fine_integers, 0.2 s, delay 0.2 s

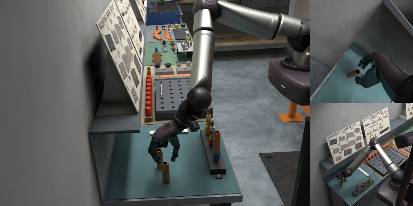R 581 184 99, 0 1 -100, 100 -7 0, 33, tips 15 23 124, 24 70 126, 6 70 125, -10 40 66, -22 39 59. Base. Camera 650 1075 753, -5 -89 -45, -100 8 -6
58131,18390,9865,-22909,-21444,-71,3257,1486,2277,12440,2413,7037,12555,641,7031,12486,-1000,4017,6573,-2165,3922,5942,0,0,0

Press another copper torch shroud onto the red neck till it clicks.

58173,18395,8303,-22904,-21448,-94,3291,1546,2211,12441,2414,7021,12551,643,7025,12489,-1002,4021,6564,-2154,3877,5895,1,-12,-2
